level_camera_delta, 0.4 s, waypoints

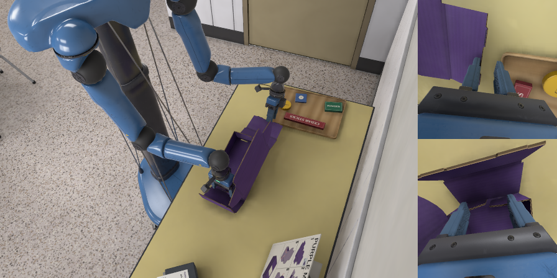R -85 1346 709, 0 100 1, -84 0 55, 72. L 143 1366 1078, -18 94 -29, 50 34 79, 29. Base. Camera 2189, -9 81 58, 99 11 0

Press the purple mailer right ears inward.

R506510510500500501501 L511434513500500500499 B500500500
